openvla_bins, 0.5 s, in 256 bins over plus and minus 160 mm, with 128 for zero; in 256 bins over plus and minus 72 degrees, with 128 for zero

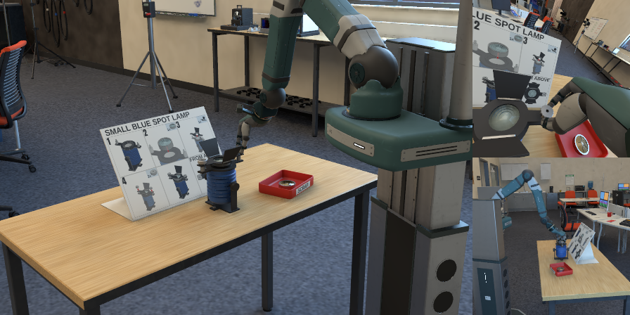R 11 -29 1896, -29 92 24, -20 -31 93, 11, tips 12 28 124, 15 65 125, 7 45 63. Base. Camera 745, -2 -95 -31

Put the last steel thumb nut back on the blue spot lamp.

129 129 127 135 133 147 39 123 116 130 126 140 131 128 128 128 128 128 128
